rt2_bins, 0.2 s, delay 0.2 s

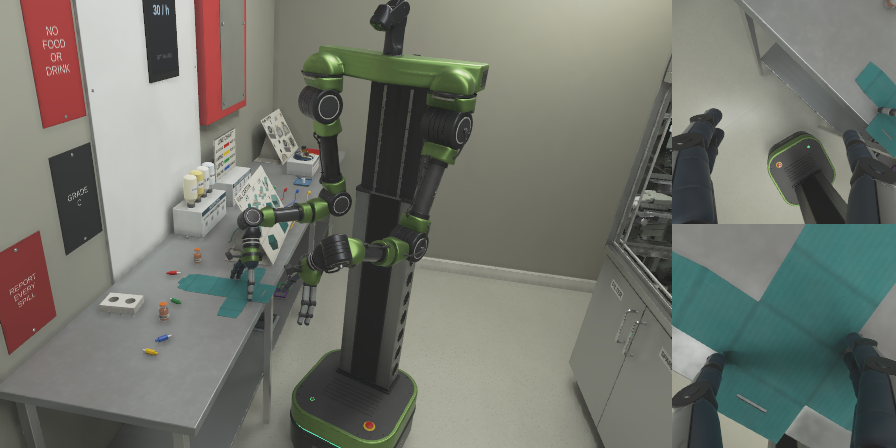R 379 -321 870, 17 -15 -97, -53 -85 3, 126, tips 0 -75 146, 12 74 147, -12 74 147. L 527 -14 996, 23 -26 -94, -56 -83 9, 126, tips 0 75 145, 12 -74 147, -12 -74 147. Base. Camera 1512 596 1780, -81 -41 -41, -48 87 7

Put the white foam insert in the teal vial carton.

0 128 128 128 128 128 128 0 128 128 128 128 128 128 128 128 128 128 128 128 128 128 128 0 128 128 128 128 128 128 128 128 128 128 128 128
